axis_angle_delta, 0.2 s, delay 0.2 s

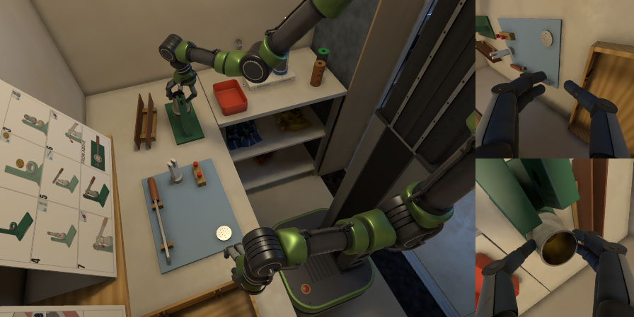R 489 -627 172, 34 -14 -93, 86 -34 37, 53, tips 0 -37 145, 12 34 147, -12 33 147. L 499 120 198, 20 -56 -80, 6 83 -56, 28, tips 0 23 145, 12 -22 147, -12 -22 147. Base. Camera 553 363 993, -18 -58 -80, -94 33 -2

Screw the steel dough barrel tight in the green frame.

right position: -0.2 0.2 0.1; rotation: 0.01 -0.01 1.00 28.8; gripper: 6.3; thumb: 0.0 -0.6 0.0; index: 0.0 0.6 0.0; middle: 0.0 0.7 0.0
left position: 0.0 0.0 0.0; gripper: 2.9; thumb: 0.0 0.0 0.0; index: 0.0 0.0 0.0; middle: 0.0 0.0 0.0
base: 0.0 0.0 0.0
